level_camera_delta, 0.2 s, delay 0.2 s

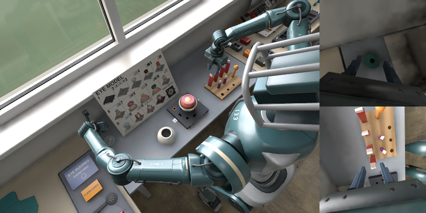R 222 819 717, 0 100 -1, 65 -1 -76, 41. L -411 935 453, -9 87 48, 98 0 19, 62. Base. Camera 970, -8 85 52, 100 9 0

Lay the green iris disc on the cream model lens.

R500500500 L501514508500500501500 B500500500
